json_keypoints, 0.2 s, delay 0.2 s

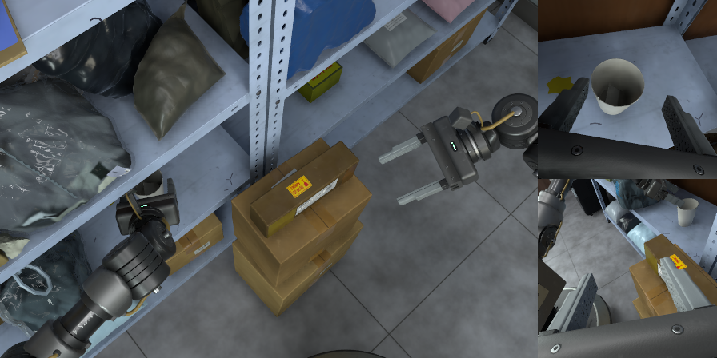R 509 51 837, -33 82 -47, 93 37 0, 70. L 527 510 646, 75 22 -62, 29 -96 0, 80. Camera 152 269 1646, 39 0 -92, 7 -100 3
{"right": {"points": [548.9, -47.2, 893.9, 467.5, 34.1, 837.5, 550.7, 67.7, 837.3]}, "left": {"points": [437.5, 482.8, 720.6, 541.9, 462.0, 646.1, 512.9, 557.6, 645.7]}}

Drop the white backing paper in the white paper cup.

{"right": {"points": [548.7, -47.4, 894.0, 467.4, 34.0, 837.6, 550.5, 67.5, 837.4]}, "left": {"points": [393.1, 436.7, 746.2, 483.3, 398.3, 660.9, 469.8, 497.2, 660.5]}}
